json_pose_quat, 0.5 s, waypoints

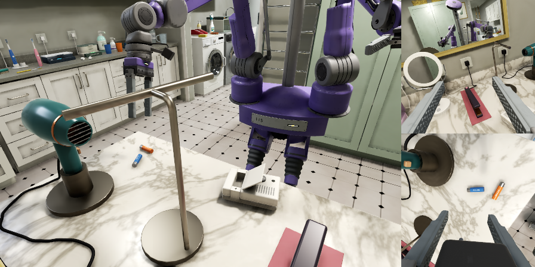R 544 -277 966, 33 11 -94, -93 -15 -35, 66. L 445 251 1134, 93 -37 -7, -37 -92 -14, 80. Camera 974 143 1205, -77 -43 -47, -47 88 -4
{"right": {"position": [0.544, -0.277, 0.966], "rotation": [0.153, -0.752, 0.635, -0.091], "gripper": 0.066}, "left": {"position": [0.445, 0.251, 1.134], "rotation": [0.080, 0.707, -0.188, 0.677], "gripper": 0.080}}

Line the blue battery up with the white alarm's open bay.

{"right": {"position": [0.574, -0.280, 0.871], "rotation": [-0.123, -0.814, 0.536, -0.189]}}
